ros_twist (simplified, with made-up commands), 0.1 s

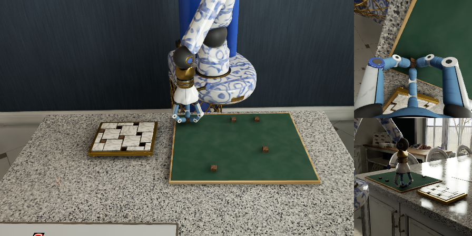R 317 -221 20, 1 1 -100, 93 -37 1, 15, tips 0 -15 132, 14 8 132, -14 7 133. Base. Camera 1227 -547 694, -79 25 -56, 33 94 -5

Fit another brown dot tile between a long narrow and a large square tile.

twist: {linear: {x: 0.000, y: 0.000, z: 0.019}, angular: {x: 0.00, y: 0.00, z: 0.00}}
gripper: {position: 0.000}
thumb: {thumb_x: 0.000, thumb_y: 0.000, thumb_z: 0.000}
index: {index_x: 0.000, index_y: 0.000, index_z: 0.000}
middle: {middle_x: 0.000, middle_y: 0.000, middle_z: 0.000}
cmd_vel: {linear: {x: 0.000, y: 0.000}, angular: {z: 0.00}}
